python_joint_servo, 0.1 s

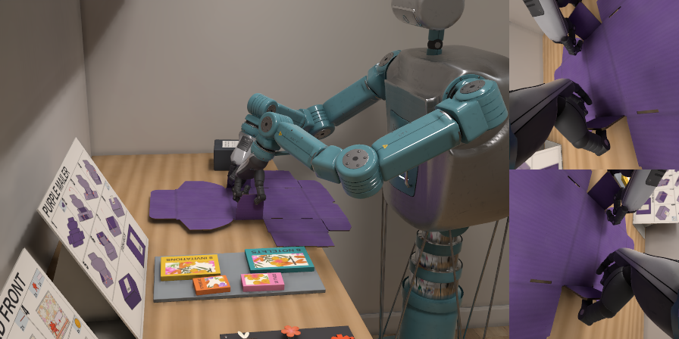R joints 51 29 -39 99 38 -89 -22, 551 -206 45, 11 -43 -90, 57 76 -30, 33, tips 16 14 109, 15 80 110, 6 44 74. L joints 69 7 -67 81 38 -84 0, 553 11 45, 11 43 -90, -56 77 30, 33, tips 16 -14 109, 15 -80 109, 6 -44 74. Torso joints 275. Base. Camera 763 1418 627, -15 -93 -32, -99 15 2
right.servo_j([0.883, 0.507, -0.686, 1.728, 0.661, -1.552, -0.389])
right.gripper.move(0.033)
right.move_thumb(0.016, 0.014, 0.109)
right.move_index(0.015, 0.080, 0.110)
right.move_middle(0.006, 0.044, 0.074)
left.servo_j([1.206, 0.128, -1.162, 1.415, 0.664, -1.464, -0.009])
left.gripper.move(0.033)
left.move_thumb(0.016, -0.014, 0.109)
left.move_index(0.015, -0.080, 0.109)
left.move_middle(0.006, -0.044, 0.074)
torso.move(0.275)
base.move(0.000, 0.000, 0.000)

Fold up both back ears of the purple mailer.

right.servo_j([0.842, 0.483, -0.662, 1.777, 0.608, -1.497, -0.294])
right.move_middle(0.005, 0.044, 0.074)
left.servo_j([1.176, 0.108, -1.156, 1.447, 0.576, -1.418, 0.103])
left.move_thumb(0.016, -0.015, 0.109)
left.move_index(0.016, -0.080, 0.109)
left.move_middle(0.006, -0.044, 0.075)
